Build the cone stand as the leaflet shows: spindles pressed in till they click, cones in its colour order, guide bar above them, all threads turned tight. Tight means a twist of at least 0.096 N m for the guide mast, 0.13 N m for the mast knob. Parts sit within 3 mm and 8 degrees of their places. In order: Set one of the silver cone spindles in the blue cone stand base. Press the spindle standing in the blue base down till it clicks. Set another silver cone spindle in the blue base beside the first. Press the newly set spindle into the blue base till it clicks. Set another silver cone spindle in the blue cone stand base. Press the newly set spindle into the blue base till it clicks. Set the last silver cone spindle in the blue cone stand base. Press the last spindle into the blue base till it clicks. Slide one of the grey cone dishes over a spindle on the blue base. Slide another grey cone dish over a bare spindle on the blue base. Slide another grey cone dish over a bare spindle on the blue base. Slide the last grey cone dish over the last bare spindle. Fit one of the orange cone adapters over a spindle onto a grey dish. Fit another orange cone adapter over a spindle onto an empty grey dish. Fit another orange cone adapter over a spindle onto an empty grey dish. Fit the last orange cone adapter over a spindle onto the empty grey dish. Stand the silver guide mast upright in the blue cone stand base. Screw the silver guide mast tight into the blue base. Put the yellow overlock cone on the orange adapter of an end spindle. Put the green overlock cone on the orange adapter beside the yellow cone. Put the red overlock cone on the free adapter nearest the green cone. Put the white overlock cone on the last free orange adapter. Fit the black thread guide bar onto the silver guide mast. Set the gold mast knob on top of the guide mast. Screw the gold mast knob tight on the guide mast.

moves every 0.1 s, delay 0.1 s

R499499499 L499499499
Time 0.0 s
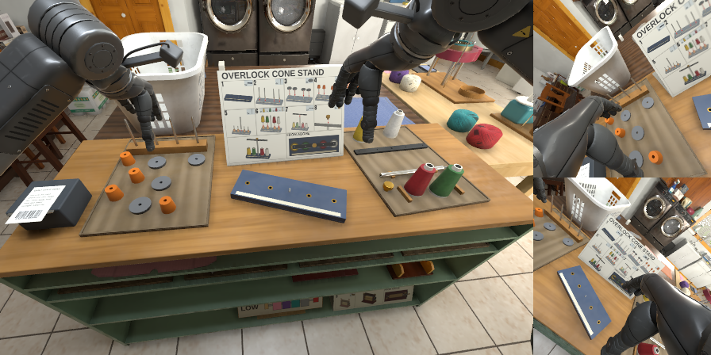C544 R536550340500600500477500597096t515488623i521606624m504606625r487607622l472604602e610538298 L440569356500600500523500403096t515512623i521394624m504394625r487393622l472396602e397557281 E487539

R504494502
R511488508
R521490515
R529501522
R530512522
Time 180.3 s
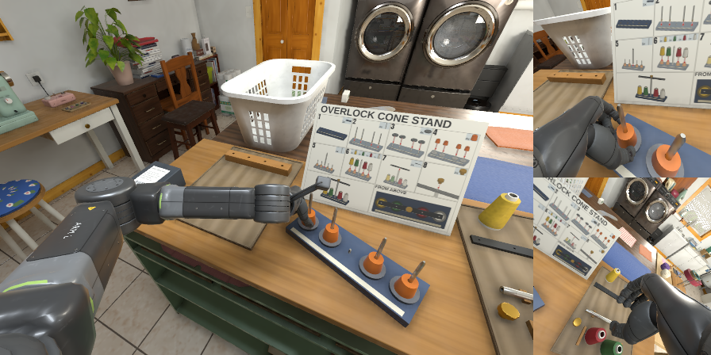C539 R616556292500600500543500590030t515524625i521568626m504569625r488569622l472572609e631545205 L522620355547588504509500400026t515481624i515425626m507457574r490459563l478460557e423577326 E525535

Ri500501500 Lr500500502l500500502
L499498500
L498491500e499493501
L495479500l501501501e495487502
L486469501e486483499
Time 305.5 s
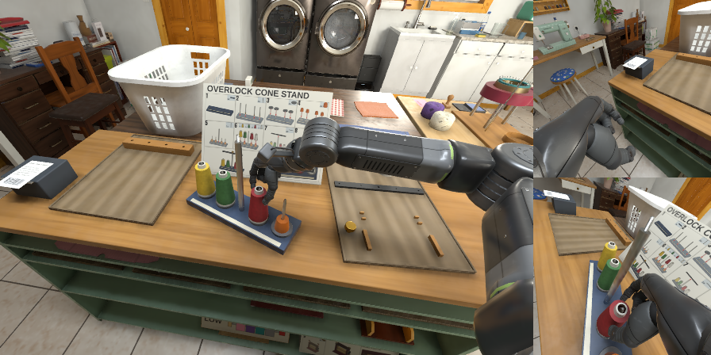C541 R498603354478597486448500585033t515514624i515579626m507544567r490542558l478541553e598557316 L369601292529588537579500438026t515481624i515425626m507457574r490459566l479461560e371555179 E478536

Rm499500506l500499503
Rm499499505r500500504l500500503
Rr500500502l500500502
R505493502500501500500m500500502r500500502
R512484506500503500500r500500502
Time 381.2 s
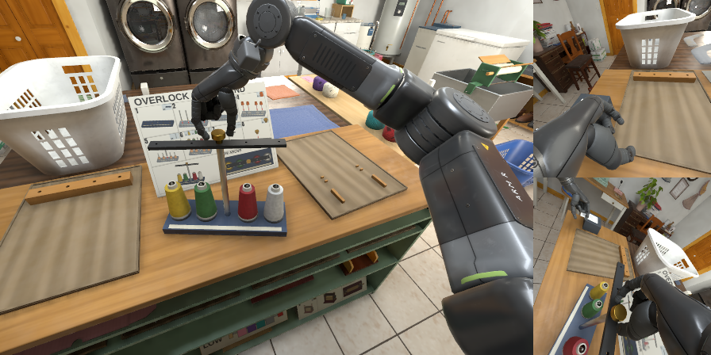C541 R476562355500600500401500514012t498527625i531565625m507544569r490542562l478541556e567542328 L369601292529588537579500438026t515481624i515425626m507457574r490459566l479461560e371555179 E478536

Rt506509499i496491498
Rt508509499i495491498
Rt508505500i496495499
Rt508504500i495496499
Rt509503500i495496499
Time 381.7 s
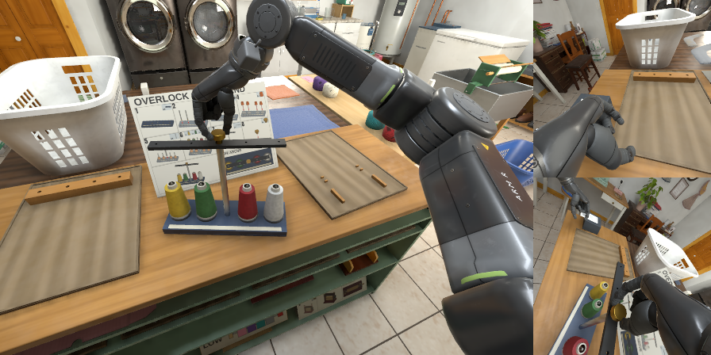C541 R476562355500600500401500514003t500533624i529559625m507544569r490542562l478541556e567542328 L369601292529588537579500438026t515481624i515425626m507457574r490459566l479461560e371555179 E478536

Rt510504499i494496498
Rt511505499i494496498
Rt512506498i493496497
Rt511507498i493495498
Rt510508498i494494498
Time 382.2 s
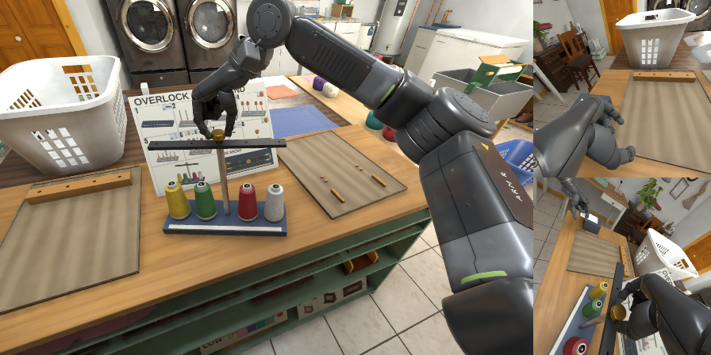C541 R476562355500600500401500514012t508527625i521564625m507544569r490542562l478541556e567542328 L369601292529588537579500438026t515481624i515425626m507457574r490459566l479461560e371555179 E478536

Rt508509498
Rt504499500i498502500
Rt502496500i499505500
Rt500496500i500504500
Rt494498500i506502500
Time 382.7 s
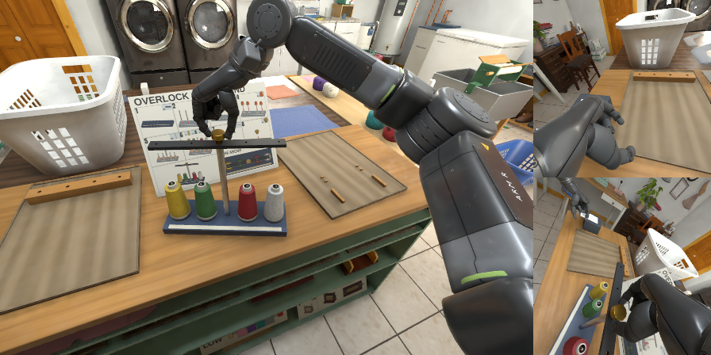C541 R476562355500600500401500514018t515524625i515569625m507544569r490542562l478541556e567542328 L369601292529588537579500438026t515481624i515425626m507457574r490459566l479461560e371555179 E478536

Rt487502500i512498500
Rt485507500i515494500
Rt489509499i511492499
Rt497509499i504492499
Rt503509500i497491499
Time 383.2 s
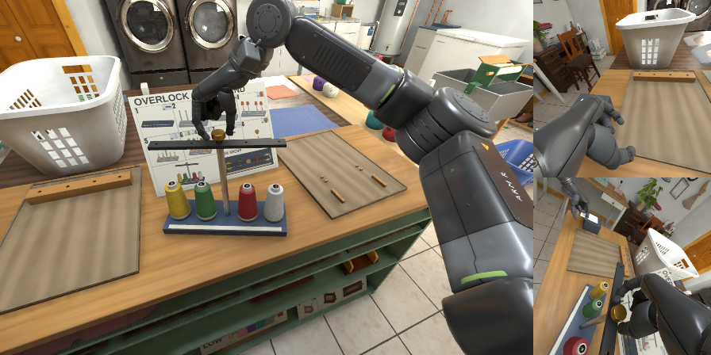C541 R476562355500600500401500514009t498530624i532563625m507544569r490542562l478541556e567542328 L369601292529588537579500438026t515481624i515425626m507457574r490459566l479461560e371555179 E478536

Rt507509500i494491499
Rt508506500i495494499
hold
Rt508504499i496496498
Rt509504499i494497498
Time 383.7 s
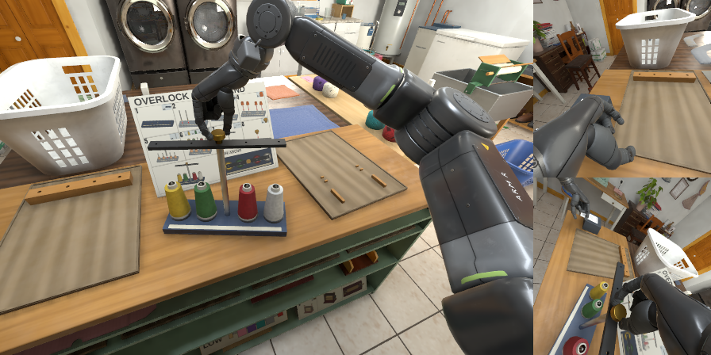C541 R476562355500600500401500514004t501532625i529559625m507544569r490542562l478541556e567542328 L369601292529588537579500438026t515481624i515425626m507457574r490459566l479461560e371555179 E478536

Rt510504499i493497498
Rt511505499i493496498
Rt511507498i494495498
Rt511508498i495494498
Ri496493498
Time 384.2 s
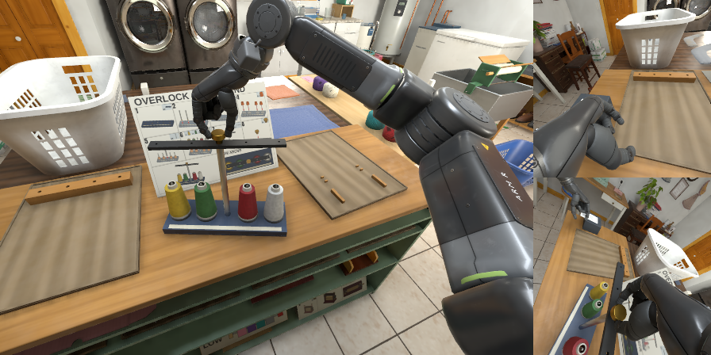C541 R476562355500600500401500514013t510527625i519565625m507544569r490542562l478541556e567542328 L369601292529588537579500438026t515481624i515425626m507457574r490459566l479461560e371555179 E478536

Rt504500500i496501500
Rt502497500i498504500
Rt501496499i499505499
Rt497497499i504503499
Rt490501500i510500500
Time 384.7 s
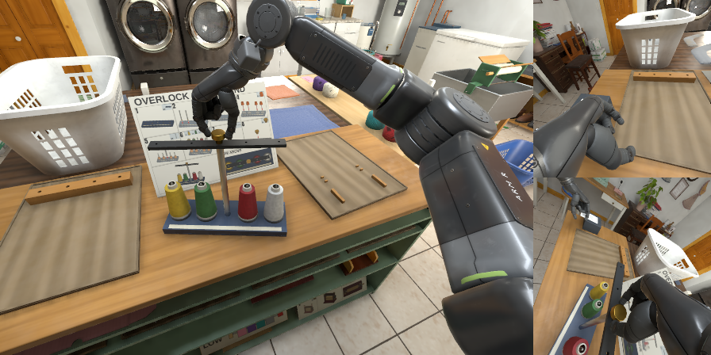C541 R476562355500600500401500514019t514523624i515569625m507544569r490542562l478541556e567542328 L369601292529588537579500438026t515481624i515425626m507457574r490459566l479461560e371555179 E478536

Rt485505500i514495500
Rt486508500i514492500
Rt493508500i507492500
Rt501509500i499492500
Rt507510499i495491498
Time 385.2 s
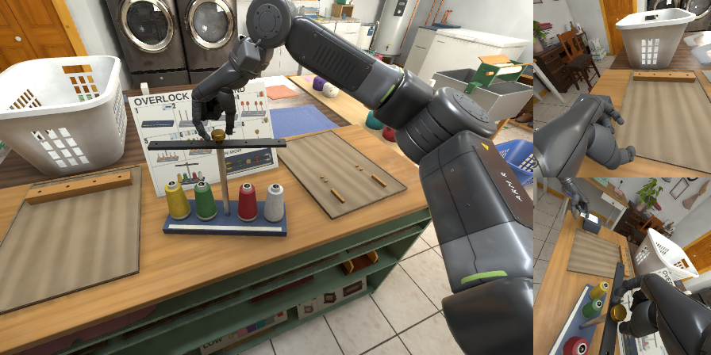C541 R476562355500600500401500514008t497530625i533562625m507544569r490542562l478541556e567542328 L369601292529588537579500438026t515481624i515425626m507457574r490459566l479461560e371555179 E478536

Rt507509499i494492498
Rt508505500i496495499
Rt508504500i495496499
Rt509504499i495496498
Rt510504499i494496498
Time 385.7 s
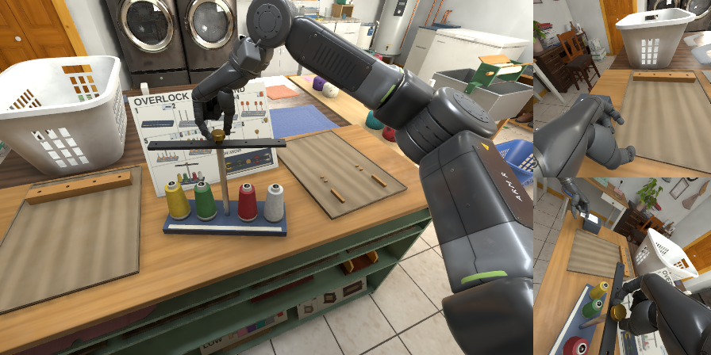C541 R476562355500600500401500514006t501531625i528560626m507544569r490542562l478541556e567542328 L369601292529588537579500438026t515481624i515425626m507457574r490459566l479461560e371555179 E478536

Rt511505498i494496497
Rt511506498i493495497
Rt511507498i494494498
Rt510508498i495493498
hold
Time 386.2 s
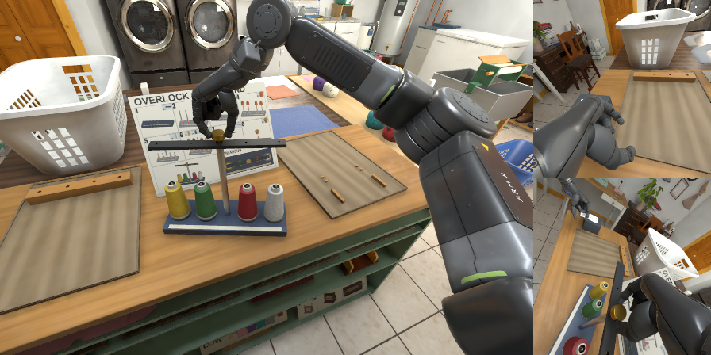C541 R476562355500600500401500514014t511526624i518565625m507544569r490542562l478541556e567542328 L369601292529588537579500438026t515481624i515425626m507457574r490459566l479461560e371555179 E478536

Rt503499500i498502500
Rt501496500i499505500
Rt499496500i502504500
Rt493499500i507502500
Rt487503500i513497500
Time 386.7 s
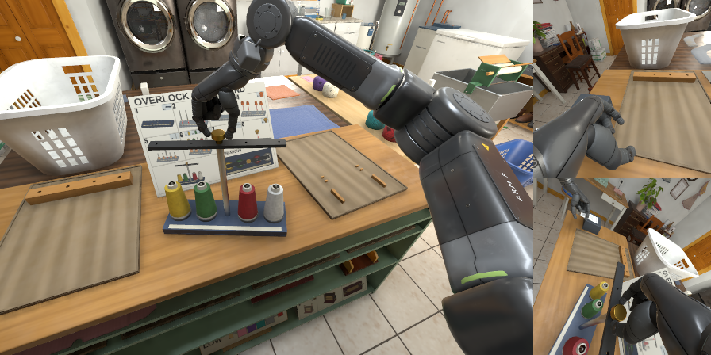C541 R476562355500600500401500514020t514523625i517570625m507544569r490542562l478541556e567542328 L369601292529588537579500438026t515481624i515425626m507457574r490459566l479461560e371555179 E478536

Rt484507500i514493500
Rt490508500i510492500
Rt498509499i502492499
Rt505510499i496491498
Rt507509499i494491498
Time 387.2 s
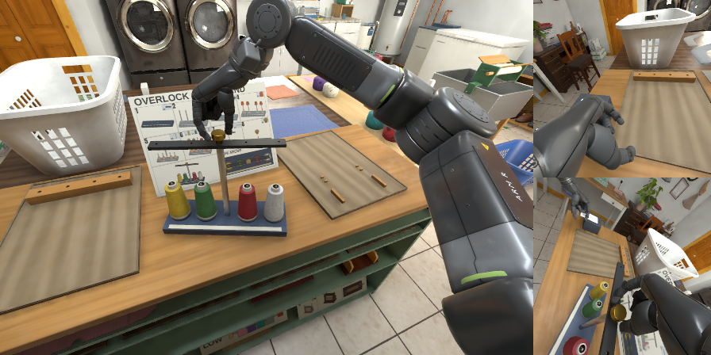C541 R476562355500600500401500514005t498532624i532560625m507544569r490542562l478541556e567542328 L369601292529588537579500438026t515481624i515425626m507457574r490459566l479461560e371555179 E478536

Rt508505500i496495499
Ri496495499
Rt509504500i495496498
Rt509504499i494496498
Rt511505499i494496498
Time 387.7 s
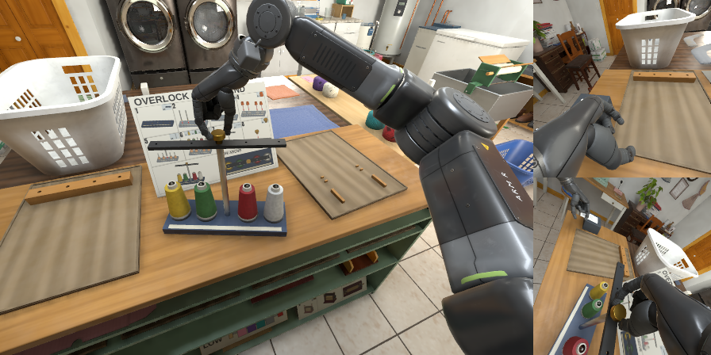C541 R476562355500600500401500514007t502531625i527560625m507544569r490542562l478541556e567542328 L369601292529588537579500438026t515481624i515425626m507457574r490459566l479461560e371555179 E478536

Rt511505499i493496498
Rt511507498i493495498
Rt511508498i494494498
Ri496493498
Rt504500500i497501500
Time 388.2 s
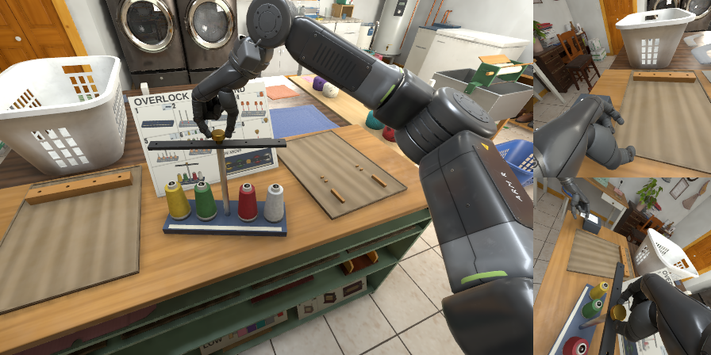C541 R476562355500600500401500514014t512526625i517565625m507544569r490542562l478541556e567542328 L369601292529588537579500438026t515481624i515425626m507457574r490459566l479461560e371555179 E478536

Rt502497499i499504499
Rt501496499i501505499
Rt496498500i505503500
Rt489501500i511499500
Rt484506500i514494500
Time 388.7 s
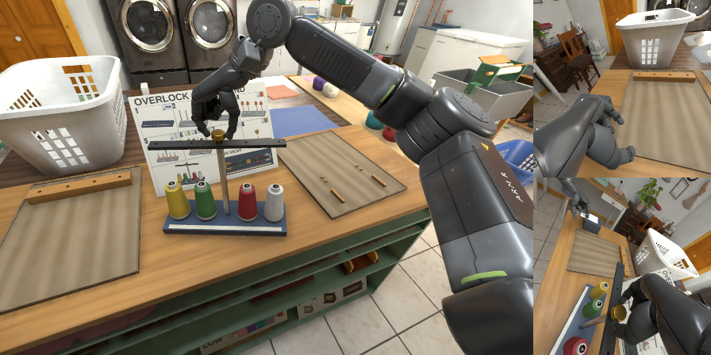C541 R476562355500600500401500514020t512522624i519570625m507544569r490542562l478541556e567542328 L369601292529588537579500438026t515481624i515425626m507457574r490459566l479461560e371555179 E478536

Rt486508500i512492500
Rt494509500i505492500
Rt503509499i498492499
Rt508510499i495491498
Rt508506500i495494499
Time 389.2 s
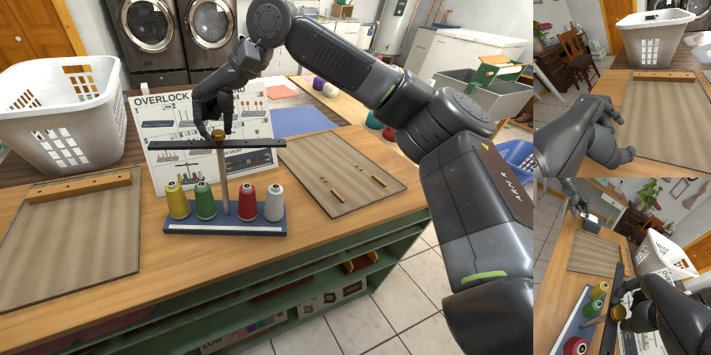C541 R476562355500600500401500514004t499533624i530559625m507544569r490542562l478541556e567542328 L369601292529588537579500438026t515481624i515425626m507457574r490459566l479461560e371555179 E478536

Rt508505500
Rt508504500i495496499
Rt509504499i495496498
Rt511504499i494496498
R502500499t511505498i493496497
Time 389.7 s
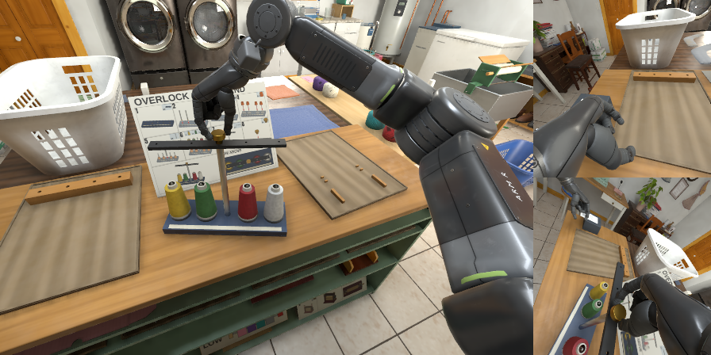C541 R476562355500600500401500514008t502530624i526561626m507544569r490542562l478541556e567542328 L369601292529588537579500438026t515481624i515425626m507457574r490459566l479461560e371555179 E478536

Rt511506498i493495497
Rt511508498i494494498
Rt510508498i496493498
Rt505500500i497501500
Rt503497500i499503500
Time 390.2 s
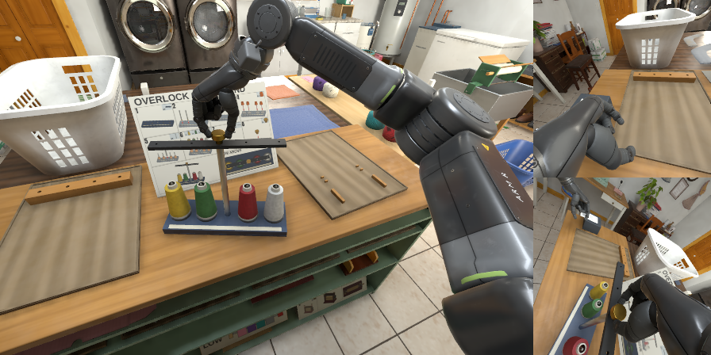C541 R476562355500600500401500514014t513527624i516566625m507544569r490542562l478541556e568542328 L369601292529588537579500438026t515481624i515425626m507457574r490459566l479461560e371555179 E478536

Rt501496500i499504500
Rt498497500i502503500
Rt491500500i508500500
Rt486504500i514496500
Rt485508500i514493500
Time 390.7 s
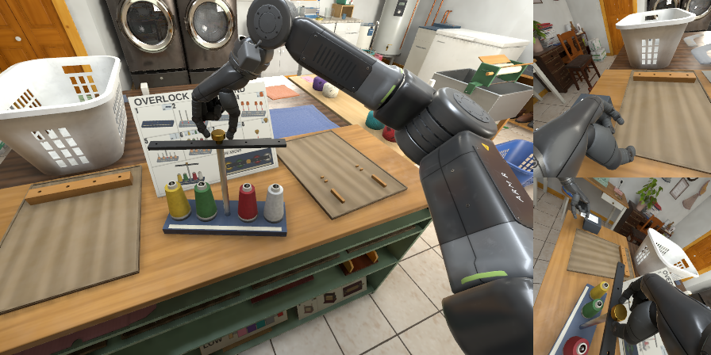C541 R476562355500600500401500514019t509523625i521569625m507544569r490542562l478541556e568542328 L369601292529588537579500438026t515481624i515425626m507457574r490459566l479461560e371555179 E478536

Rt491508500i508492500
Rt500509499i501492499
Rt506510499i496491498
Rt507509499i494491498
Rt508505500i496495499
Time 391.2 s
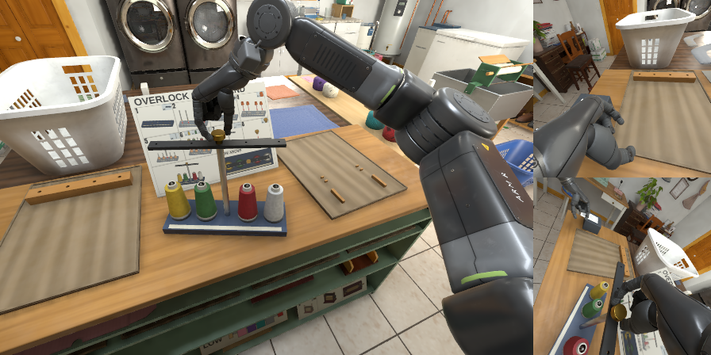C541 R476562355500600500401500514003t499533624i530559625m507544569r490542562l478541556e568542328 L369601292529588537579500438026t515481624i515425626m507457574r490459566l479461560e371555179 E478536

Rt508504500i495495499
Rt509504500i495496498
Rt510504499i494496498
Rt511505498i494496497
Rt511506498i493495497
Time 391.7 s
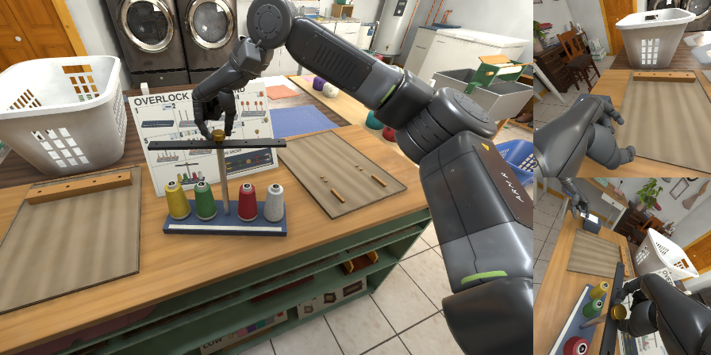C541 R476562355500600500401500514009t504529625i525562626m507544569r490542562l478541556e568542328 L369601292529588537579500438026t515481624i515425626m507457574r490459566l479461560e371555179 E478536

Rt511507498i493494498
Rt510508498i495493498
Rt508509498i497493498
Rt503499500i498502500
Rt502496500i499505500
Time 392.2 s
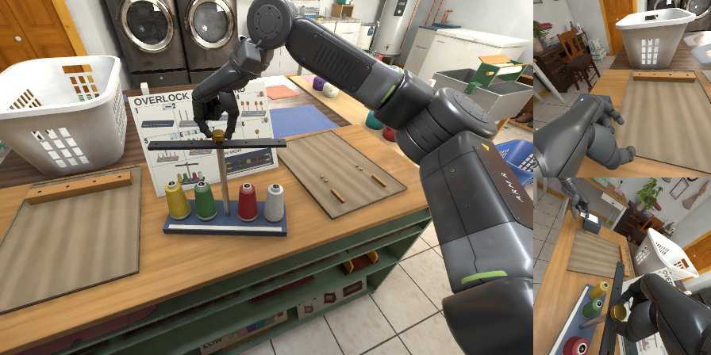C541 R476562355500600500401500514014t514526625i516566625m507544569r490542562l478541556e568542328 L369601292529588537579500438026t515481624i515425626m507457574r490459566l479461560e371555179 E478536

Rt500496500i501504500
Rt494498500i506502500
Rt488502500i512498500
Rt484507500i514493500
Rt488509500i510492500
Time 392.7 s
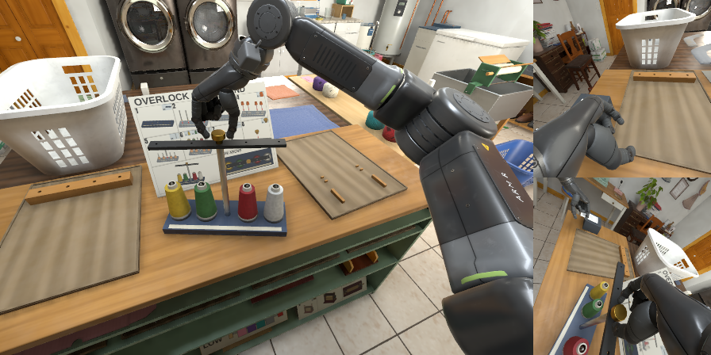C541 R476562355500600500401500514018t506524625i525569625m507544569r490542562l478541556e568542328 L369601292529588537579500438026t515481624i515425626m507457574r490459566l479461560e371555179 E478536

Rt496509499i504492499
Rt504509499i498492498
Rt507509499i494491498
Rt508505500i495494499
Rt508504500i496495499
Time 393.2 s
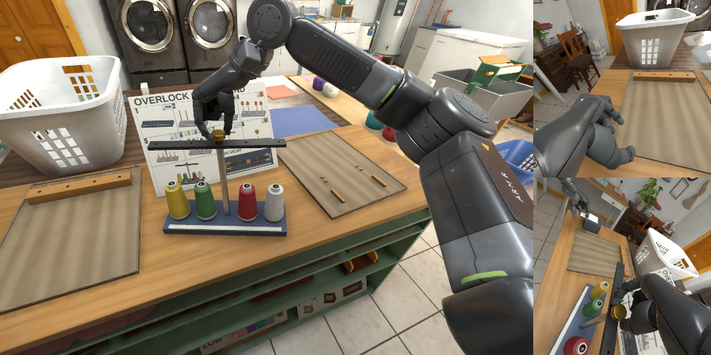C541 R476562355500600500401500514003t499534624i530559625m507544569r490542562l478541556e567542328 L369601292529588537579500438026t515481624i515425626m507457574r490459566l479461560e371555179 E478536

Rt509504500i496496498
Rt509504499i494496498
Rt510505499i493496498
Rt511505498i493496498
Rt512506498i494495498
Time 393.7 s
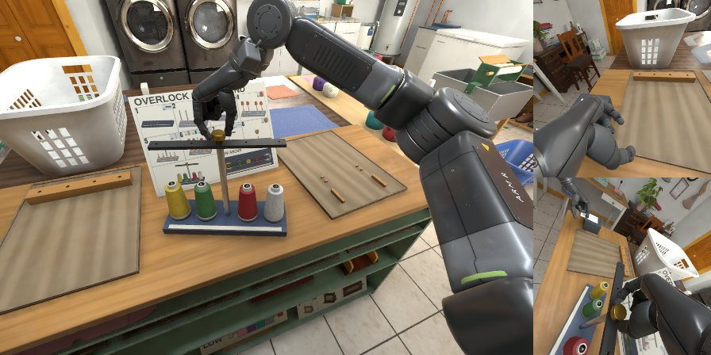C541 R476562355500600500401500514010t505529625i524563625m507544569r490542562l478541556e568542328 L369601292529588537579500438026t515481624i515425626m507457574r490459566l479461560e371555179 E478536

Rt511508498i495494498
Ri496493498
Rt504500500i497501500
Rt502497500i498504500
Rt501496500i499504500
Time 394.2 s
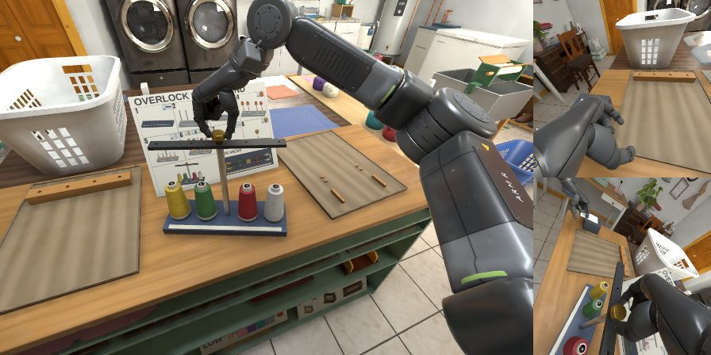C541 R476562355500600500401500514015t514526625i516567626m507544569r490542562l478541556e568542328 L369601292529588537579500438026t515481624i515425626m507457574r490459566l479461560e371555179 E478536

Rt497497500i503503500
Rt490500500i510500500
Rt485505500i514495500
Rt486508499i514492499
Rt493509499i507492499
